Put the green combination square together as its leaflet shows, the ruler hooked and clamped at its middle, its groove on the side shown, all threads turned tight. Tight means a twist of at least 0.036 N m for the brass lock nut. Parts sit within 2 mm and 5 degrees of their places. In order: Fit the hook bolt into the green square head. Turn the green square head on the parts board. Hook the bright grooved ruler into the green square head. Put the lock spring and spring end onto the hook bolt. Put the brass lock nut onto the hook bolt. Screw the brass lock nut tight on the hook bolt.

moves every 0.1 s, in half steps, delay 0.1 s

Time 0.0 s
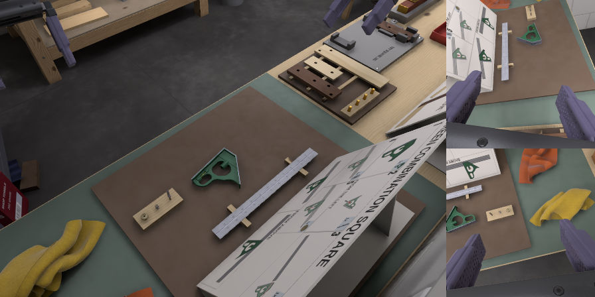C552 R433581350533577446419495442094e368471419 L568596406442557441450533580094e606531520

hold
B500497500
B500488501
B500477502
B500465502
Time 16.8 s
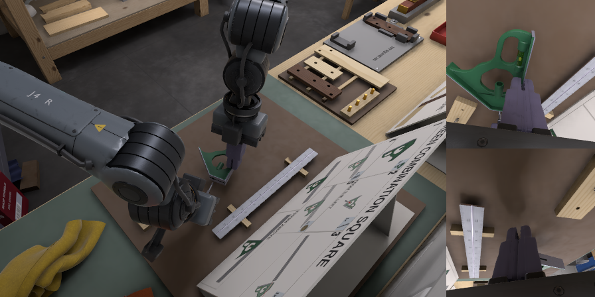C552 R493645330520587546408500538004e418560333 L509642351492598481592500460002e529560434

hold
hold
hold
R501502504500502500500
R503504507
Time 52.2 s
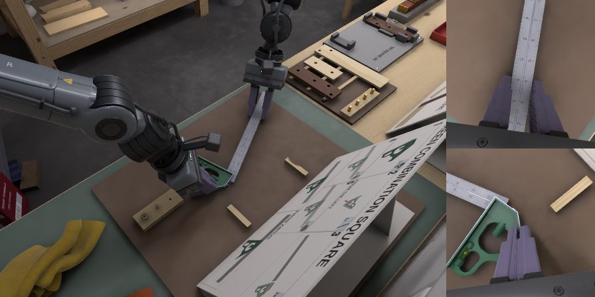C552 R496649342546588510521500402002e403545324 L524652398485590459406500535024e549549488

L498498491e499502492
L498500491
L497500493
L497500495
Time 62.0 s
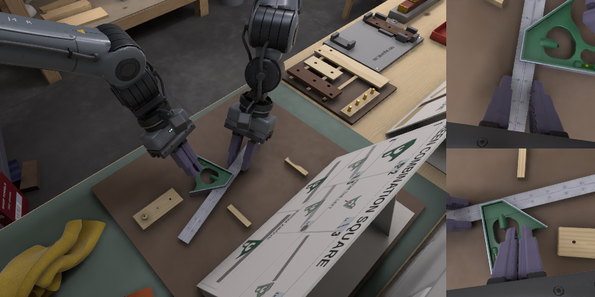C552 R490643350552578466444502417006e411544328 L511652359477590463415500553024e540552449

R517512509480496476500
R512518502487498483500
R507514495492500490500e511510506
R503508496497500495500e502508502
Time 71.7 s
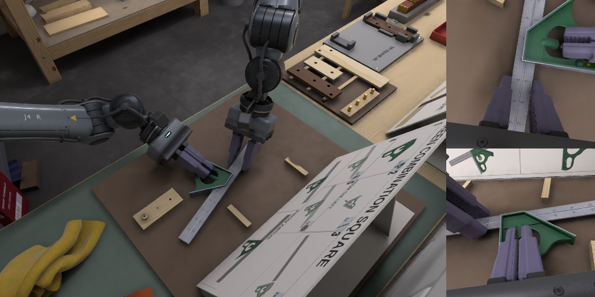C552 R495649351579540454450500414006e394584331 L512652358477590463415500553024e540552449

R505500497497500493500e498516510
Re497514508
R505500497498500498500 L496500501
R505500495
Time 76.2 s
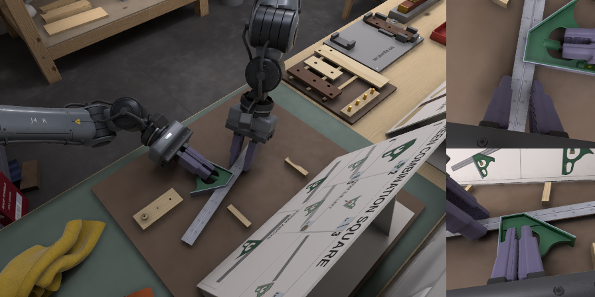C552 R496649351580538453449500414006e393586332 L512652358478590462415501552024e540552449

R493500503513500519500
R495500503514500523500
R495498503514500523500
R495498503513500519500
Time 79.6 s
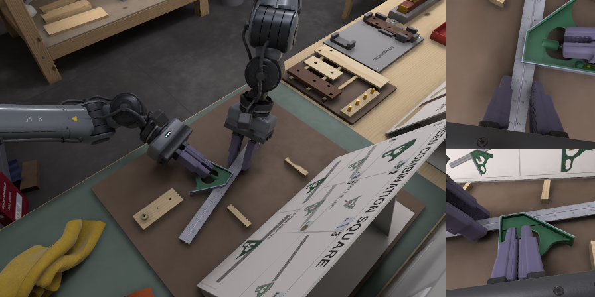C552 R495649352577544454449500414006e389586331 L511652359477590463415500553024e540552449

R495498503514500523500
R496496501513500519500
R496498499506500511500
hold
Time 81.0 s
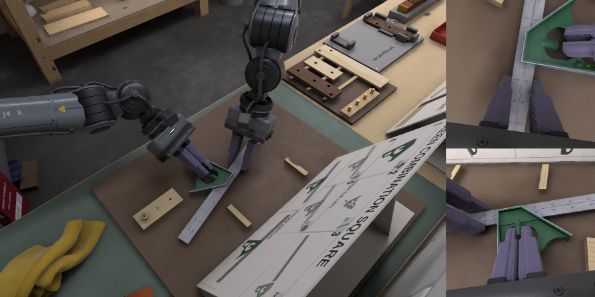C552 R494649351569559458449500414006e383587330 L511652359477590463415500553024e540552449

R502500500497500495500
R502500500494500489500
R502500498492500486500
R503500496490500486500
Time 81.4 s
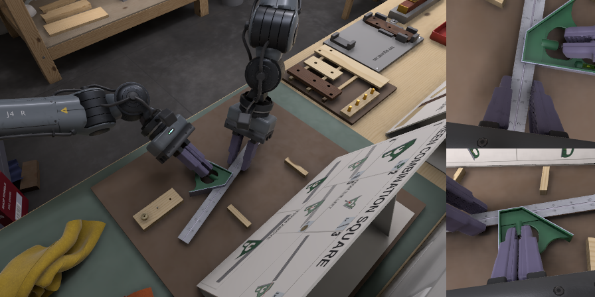C552 R495649351572554457449500414006e386585330 L511652359477590463415500553024e540552449

R503500496490500486500
R502500498490500486500
R503500496492502486500
R504500499494502489500e514514513
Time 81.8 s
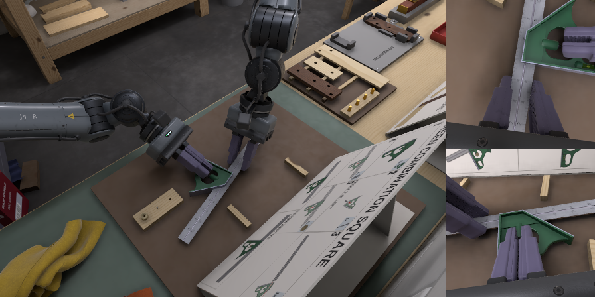C552 R495649351578543454449500414006e393585331 L511652359477590463415500553024e540552449

R504500499495500493500
R503500496497500495500e497516508
R505500495497500495500e495516507
Re501508504
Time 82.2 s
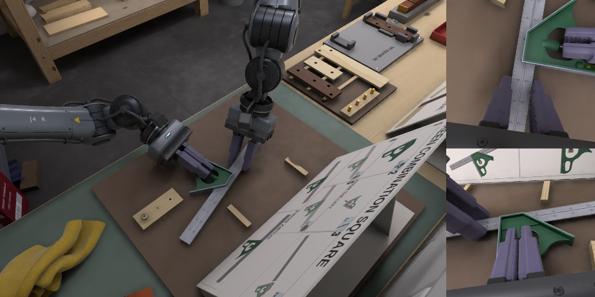C552 R495649351579537452448500414006e393588333 L512652358477590463415500553024e540552449

R505500497
R505500495
hold
hold
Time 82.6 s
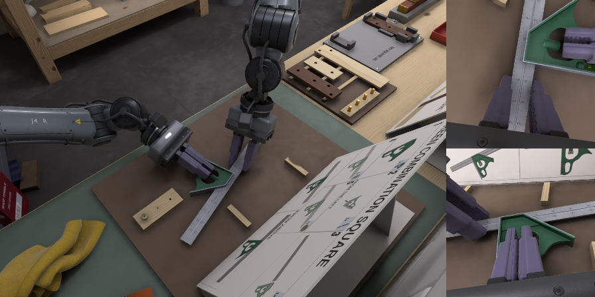C552 R496649351580537452449500414006e393589333 L512652358478590463415501552024e540552449

R498500500505500507500
R493500503510500514500
R493500505512500521500
R495498505514500523500
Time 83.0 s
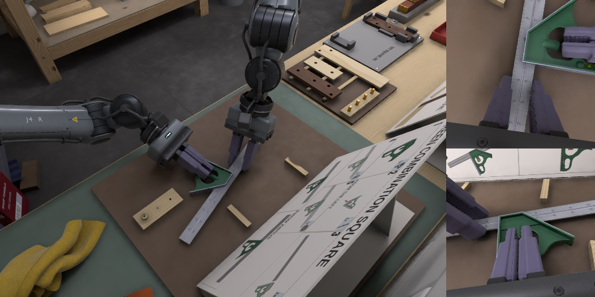C552 R495649351577544454448500414006e389586331 L511652359477590463415500553024e540552449

R495498503514500521500
R496498501513500519500
R496498499508500512500
hold
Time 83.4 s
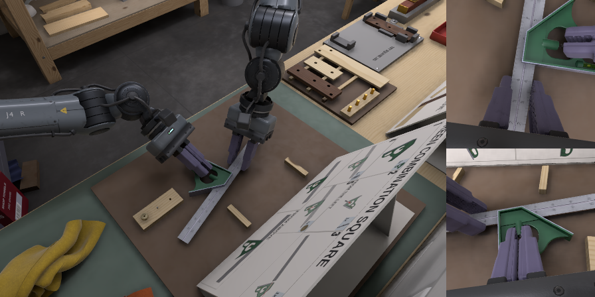C552 R494649352569558458448500415005e383588331 L511652359477590463415500553024e540552449

hold
hold
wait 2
R502500502
R504500503500498500500
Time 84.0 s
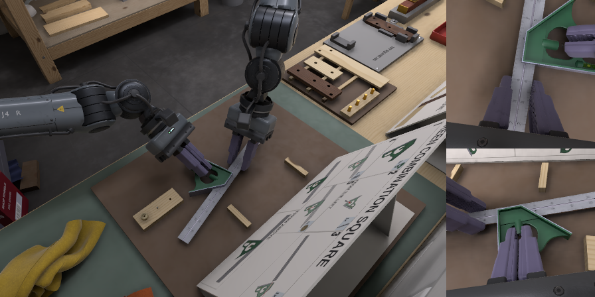C552 R494649352568560459448500414006e382589331 L511652359477590463415500553024e540552449

R504500501498498500500
R502502498496500497500
R500502500498500498500
R500500502500500498500
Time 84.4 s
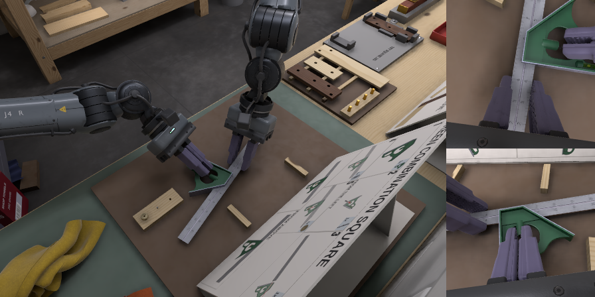C552 R494649352570559458449500414006e383588331 L511652359477590463415500553024e540552449

R502500500497500495500
R504500499494500491500
R504500499492500486500
R502500498491500484500
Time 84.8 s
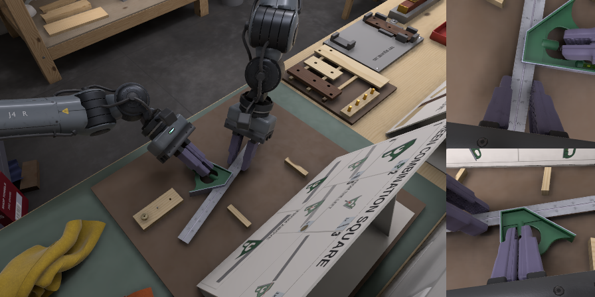C552 R495649352573553457449500414006e386586330 L511652359477590463415500553024e540552449

R500500498490500486500
R502500498490500486500
R503502496492500488500
R502500498494500489500
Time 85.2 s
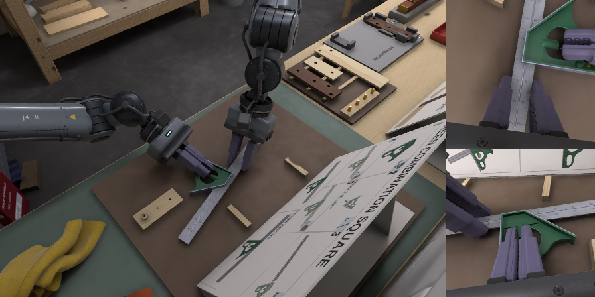C552 R495649352578542454449500414006e392586331 L511652359477590463415500553024e540552449

R503500496495502493500
R504500499497500495500
R505500497499500496500e510498502
R505500497498500498500
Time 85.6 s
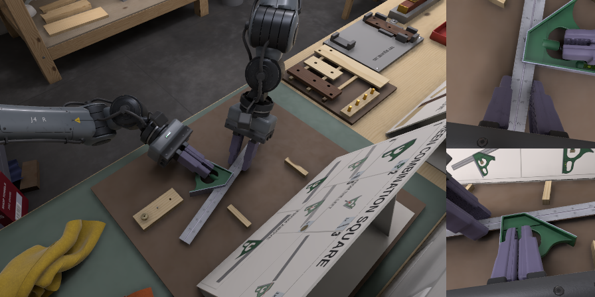C552 R496649351580538453449500414006e394587333 L512652358477590463415500553024e540552449

R505500497
R505500497
R505500497
hold
R505500497
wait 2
R498500500505500507500
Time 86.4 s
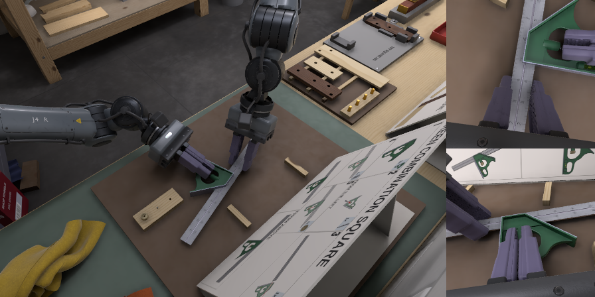C552 R496649351580537453449500414006e395587333 L512652358478590463415501552024e540552449

R493500503510500514500
R493500505513500519500
R495500505514500523500
R495498503512500523500
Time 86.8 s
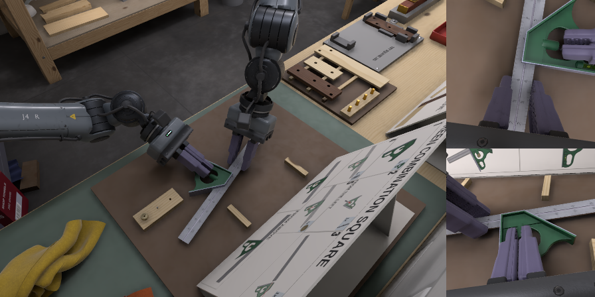C552 R495649352575549455449500414005e388585330 L511652359477590463415500553024e540552449

R493498503511500518500
R496498499508500512500
hold
R500500500
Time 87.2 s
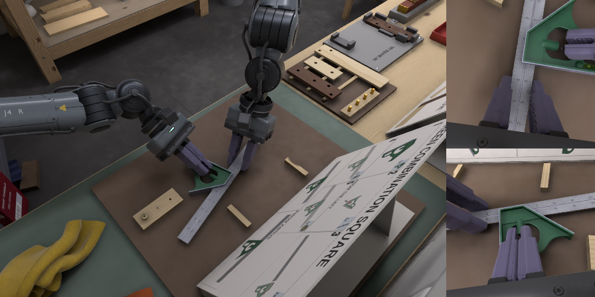C552 R494649352569560459449500414004e383587330 L511652359477590463415500553024e540552449

hold
hold
hold
R500498500
R498496500 L498498502
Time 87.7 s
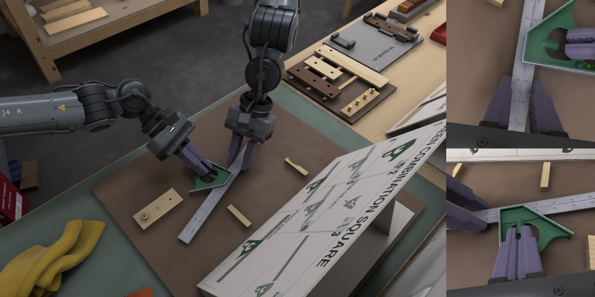C552 R494649352569560459449500414004e383587330 L511652359477590463415500553024e540552449

hold
L498498502
L498500502
hold
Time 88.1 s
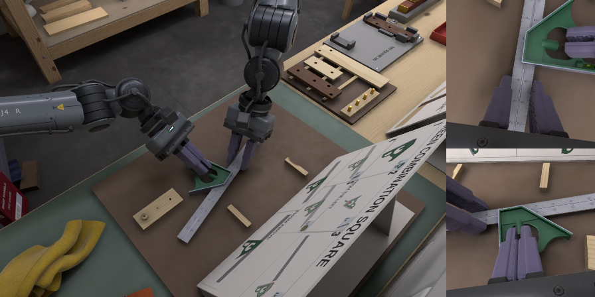C552 R494648352569560459449500414004e382587330 L511652359477590463415500553024e540552449

hold
hold
R500500500498498498500
R500500498
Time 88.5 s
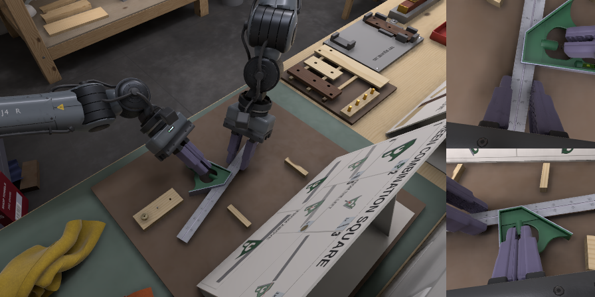C552 R494648352569560459449500414004e382586330 L511652359477590463415500553024e540552449

R503500496497498495500
R502502498
hold
hold
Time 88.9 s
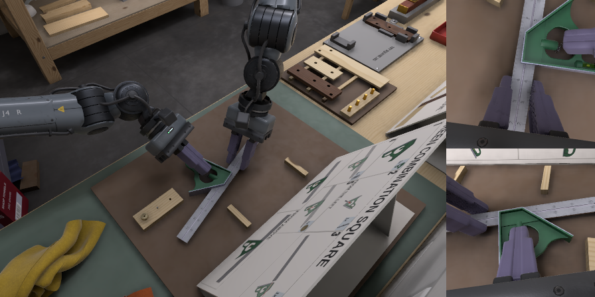C552 R494648352571558459450500413000e383585330 L511652359477590463415500553024e540552449

R498496500
R498490502500500500525
R493484503500504500500
R491478502500510500500
R492474501500520500500 L500498500
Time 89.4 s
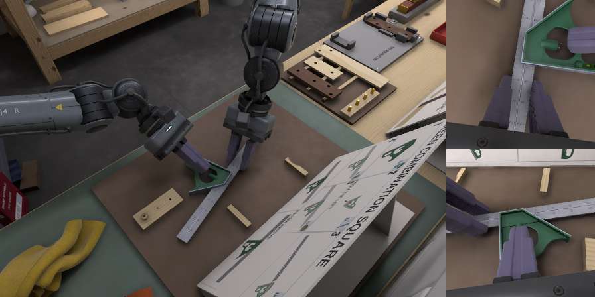C552 R493646352570558458448500415000e383585329 L511652359477590463415500553024e540552449

R492474499500530500500 L500494500
R492476501500534500500 L502488500
R492478499500532500500 L500486500
R492484497500526500500 L500484498
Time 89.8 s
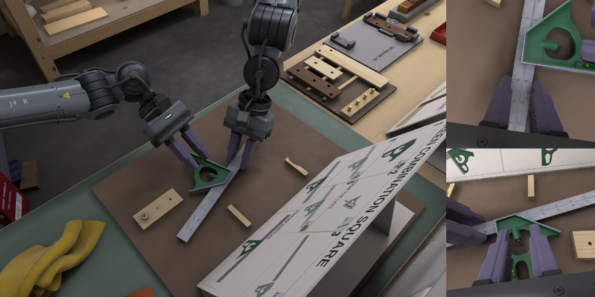C552 R491640352559558444431500428025e390586331 L511651359477590463415500553024e540551449

R494490499500518500500 L500486498
L500488500
R500498500 L500492500
hold
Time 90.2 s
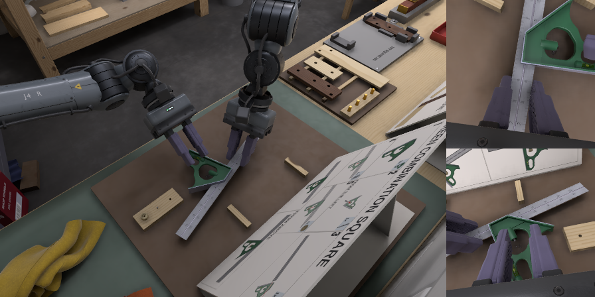C552 R490638352553558438424500435025e393586332 L511648359477590463415500553024e540550450

hold
hold
R500500498500494500500 L505498505
R503502496498486500500 L510498512
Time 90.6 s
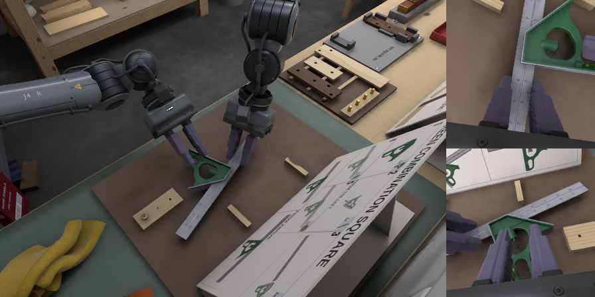C552 R490638352553558438424500435025e393586332 L511648359477590463415500553024e540550450

R505502497498476500500 L518498522
R507502495500464500500 L525498529
R507502495500458498500 L530498536
R507502497498454498500 L530500538
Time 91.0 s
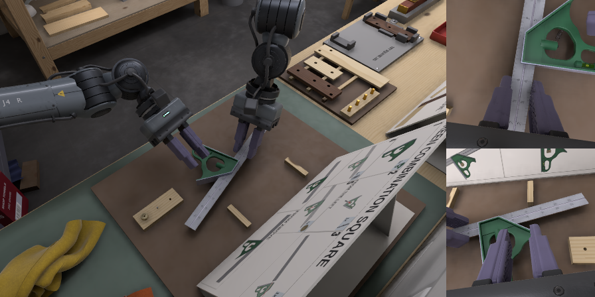C552 R491639351567557453443500418025e381585329 L516648366477590463415500553024e543549456

R507502497498450498500e437482488 L534500539
R505504495500450498500 L532500536
R503504496500452500500 L528502534
R503502496500452500500 L524506527
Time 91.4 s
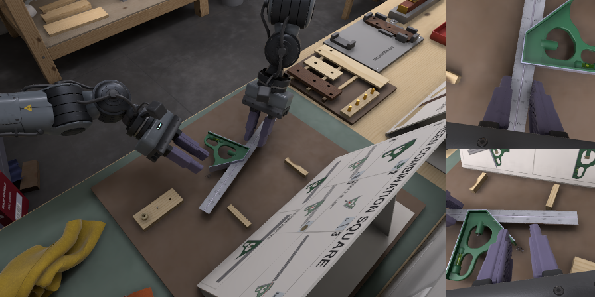C552 R493639350580556480476499403025e370580326 L523648374477590463415500553024e546548465

R502502498502450498500 L517508519
R500504498500450498500 L510512512
R500504498500452498500 L505512507
R500502498500452498500 L503510505
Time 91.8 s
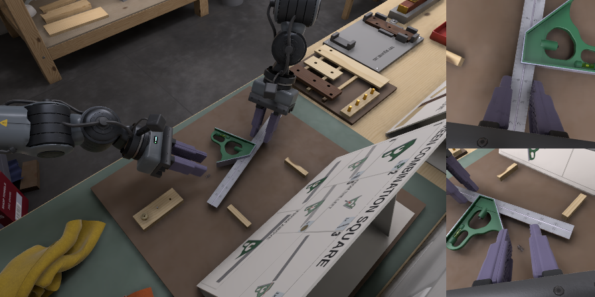C552 R493640350583555511513499401025e367574324 L525651377477590463415500553024e547549467

R498502498500452500500 L504506503
R498502498502452500500 L502504500
R498502498502452498500
R496504497502454498500
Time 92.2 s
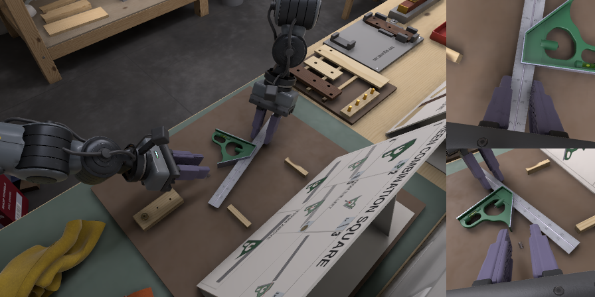C552 R493641350576554537544500410025e370571323 L526652377477590463415500553024e547550467

R496508497500460500500
R496510497500468500500
R496514499500480500500
R498514500500490500500
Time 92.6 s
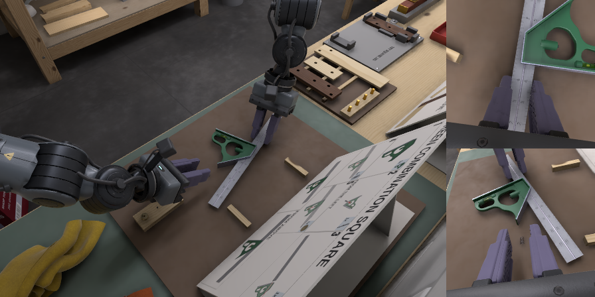C552 R492642349563553556566500425025e379568322 L526652377477590463415500553024e547550467

R500514500
R502510500
R500506500500500500500
hold
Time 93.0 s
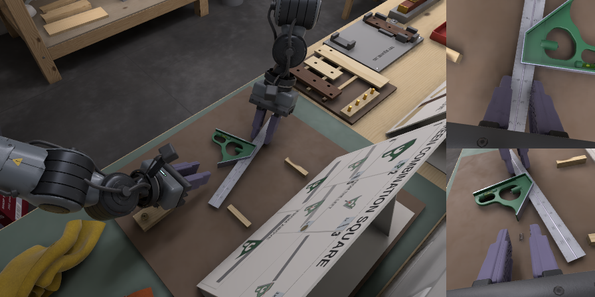C552 R492645349562553558569500427025e382569323 L526652377477590463415500553024e547550467

hold
R502502500500502500490
R504504503
R507508507500504500500
R508512510500506500500
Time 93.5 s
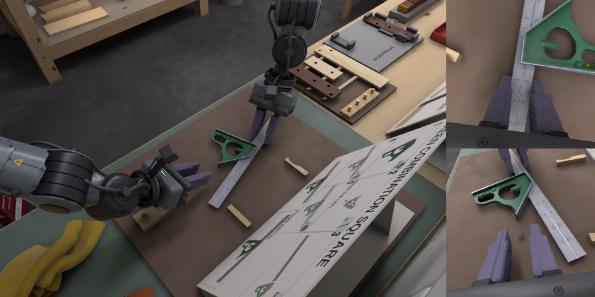C552 R492646349562553557568500427025e382570323 L526652377477590463415500553024e547550467

R510512510500506500500
R510512510500504500500
R509512508
R507512505500502500500
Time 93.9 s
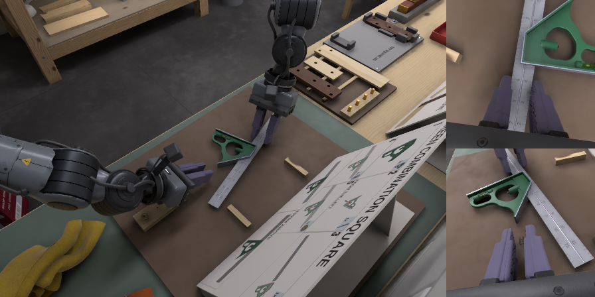C552 R494649352564553555565500424015e383572324 L526652377477590463415500553024e547550467

R506508503
R505506505
R504506503
R502504502
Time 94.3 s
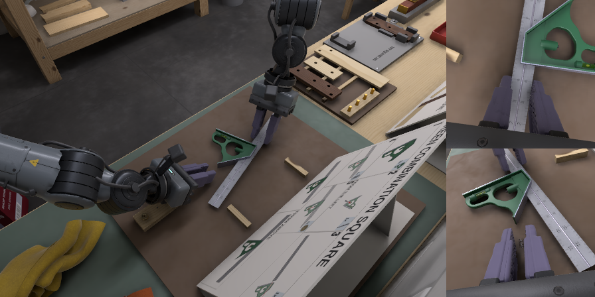C552 R495650353564553555565500424015e384573324 L526652377477590463415500553024e547550467

hold
R502500500500500500485
hold
hold
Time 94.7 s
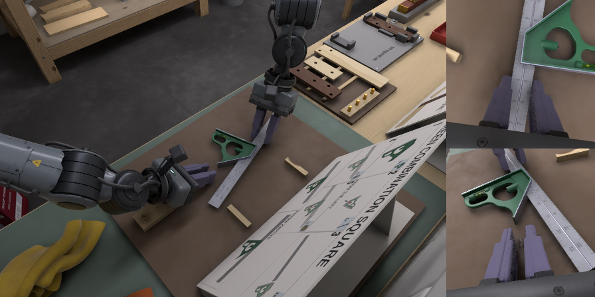C552 R496651353564553555565500424015e384574324 L526652377477590463415500553024e547550467

hold
hold
hold
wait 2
R500494500
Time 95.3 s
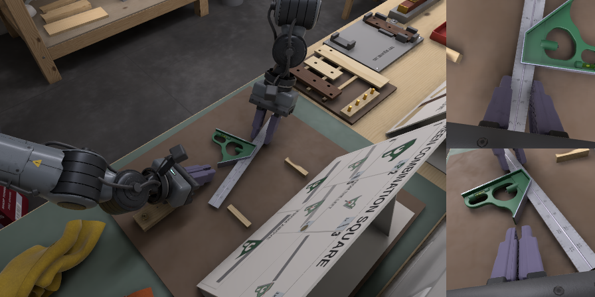C552 R496651353564553555565500424006e384574324 L526652377477590463415500553024e547550467

R500486500
R500476500e493482495
R500470500500504500500e491480492
R500472498500512500500
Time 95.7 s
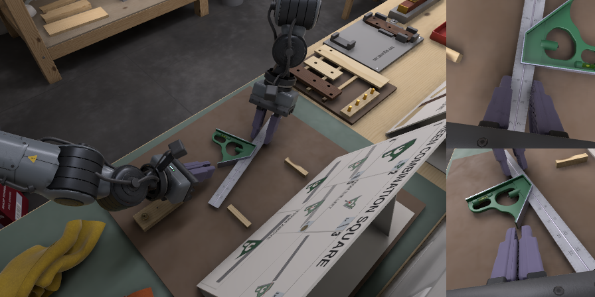C552 R496646353565553554564500423006e383571323 L526652377477590463415500553024e547550467

R498478500502520502500
R500486502501532504500 L500498500
R500492500499542506500 L498494498
R498498500499546508500 L494492491
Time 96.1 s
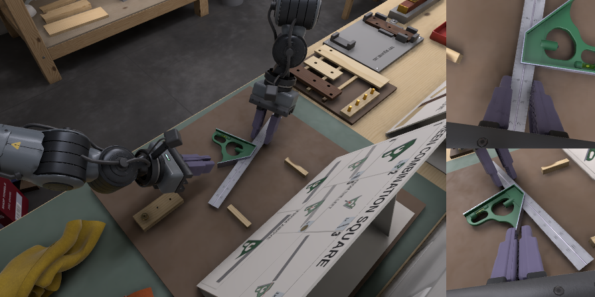C552 R495643353574556538544502410006e375571323 L525652377477590463415500553024e547550467

R498498500499548508500 L487492483
R498498500499548506500 L480492474
R498500500499548506500 L473494469
R496500497499548508500 L468496462
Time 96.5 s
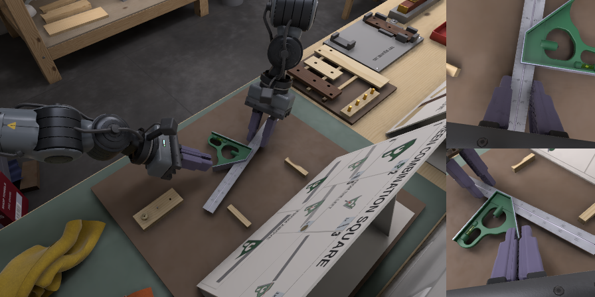C552 R495642353580560509509503400006e371575324 L521650372477590463415500553024e545550462

R494500499499548508500 L467498459
R494498499499548506500 L467498459
R494500501499548506500 L468500464e485500463
R494502501499544508500e539520509 L473502469
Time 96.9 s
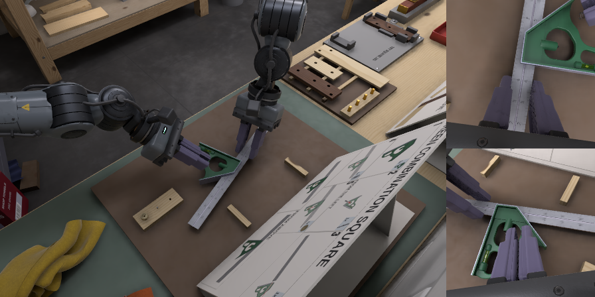C552 R493642353574564480473502404006e375580326 L514650363477590463415500553024e542551453

R494502501499540508500 L480502476
R498506498499530504500 L486504485
R500512498499520504500 L494504491
R501516496500510502500 L497504493
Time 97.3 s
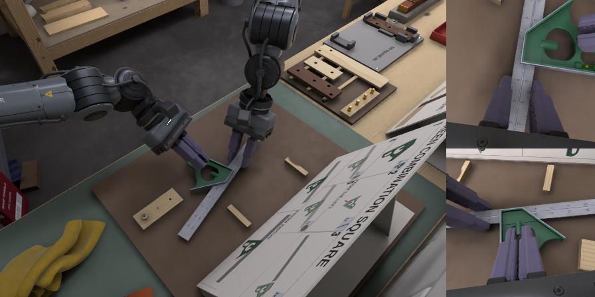C552 R493644353566566465453500412006e381583328 L511651360477590463415500553024e540551450

R505516497 L497500495
R502514498
R502508498
R502504500
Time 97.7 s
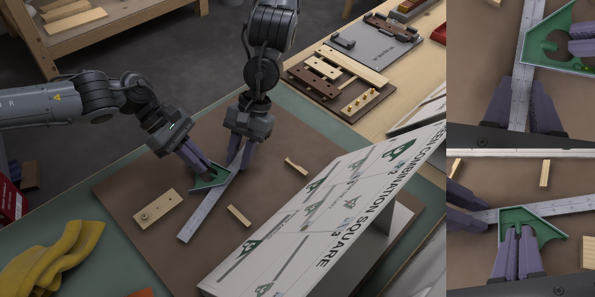C552 R493647352565567463450500413006e383585329 L511652359477590463415500553024e540552449

hold
hold
hold
R502502500502504502500
R506506499501508504500
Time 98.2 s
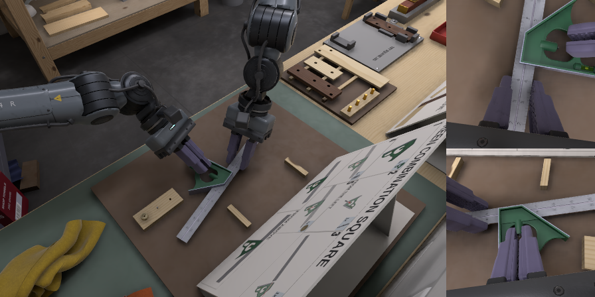C552 R493647352564567463450500413006e384586330 L511652359477590463415500553024e540552449

R506510499502508502500 L502500500
R505510497
R502506498500500500500
R502504498
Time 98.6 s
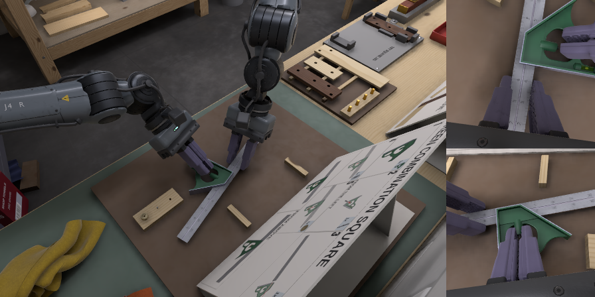C552 R494649352562568461446500416006e385587331 L511652359477590463415500553024e540552449

R502502498498500500500
R502500498496500497500
R502500498497500495500
R503500496499500496500
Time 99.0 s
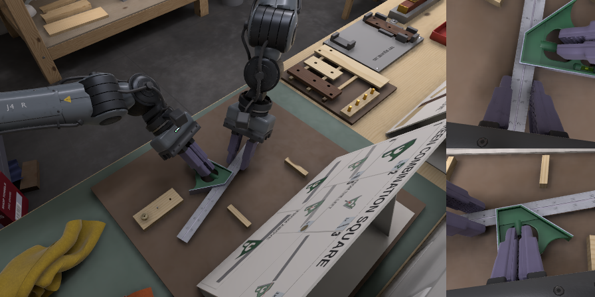C552 R495649352563567460446500416006e386586330 L511652359477590463415500553024e540552449

R502500498497500495500
R502500498495500493500
R503498496495500493500
R503498496497500495500
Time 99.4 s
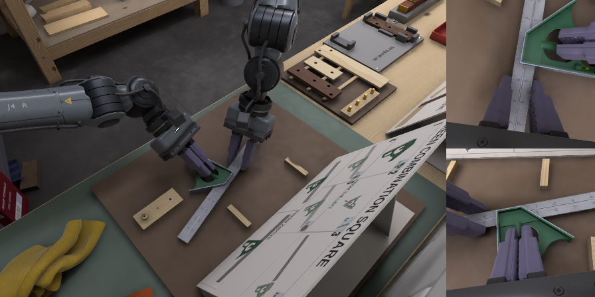C552 R495649352565563458446500416006e388583329 L511652359477590463415500553024e540552449

R505498497497500493500
R505498497495500493500
R505498497495500493500
R505498497497500493500
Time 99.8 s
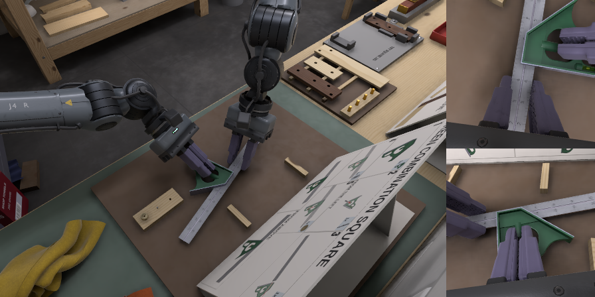C552 R495649351568559457447500415006e390580328 L511652359477590463415500552024e540552449

R504498499497500495500
R505500497497500495500
R507500497497500495500
R505498495497500495500
